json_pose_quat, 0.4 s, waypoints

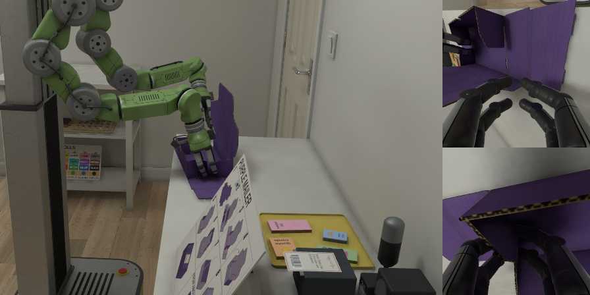R 472 -100 24, 33 2 -94, -6 100 0, 0, tips 17 -9 145, 18 4 145, -18 4 144, -18 -7 145. L 451 224 79, 22 -66 -72, -10 72 -69, 9, tips 18 12 147, 18 -13 147, -18 -13 146, -18 12 147. Base. Camera 473 -1681 689, 2 94 -34, 100 0 5
{"right": {"position": [0.472, -0.100, 0.024], "rotation": [0.168, -0.030, 0.985, 0.004], "gripper": 0.000, "thumb": [0.017, -0.009, 0.145], "index": [0.018, 0.004, 0.145], "middle": [-0.018, 0.004, 0.144], "ring": [-0.018, -0.007, 0.145]}, "left": {"position": [0.451, 0.224, 0.079], "rotation": [0.085, -0.091, 0.922, -0.365], "gripper": 0.009, "thumb": [0.018, 0.012, 0.147], "index": [0.018, -0.013, 0.147], "middle": [-0.018, -0.013, 0.146], "ring": [-0.018, 0.012, 0.147]}, "base": [0.000, 0.000, 0.000]}

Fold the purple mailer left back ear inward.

{"right": {"position": [0.470, -0.100, 0.013], "rotation": [0.161, -0.026, 0.987, 0.004], "thumb": [0.018, 0.022, 0.124], "index": [0.018, -0.037, 0.110], "middle": [-0.019, -0.036, 0.112], "ring": [-0.018, 0.035, 0.112]}, "left": {"position": [0.515, 0.204, 0.038], "rotation": [0.080, -0.100, 0.915, -0.382], "thumb": [0.018, 0.012, 0.146], "index": [0.018, -0.012, 0.147], "middle": [-0.018, -0.013, 0.147]}}
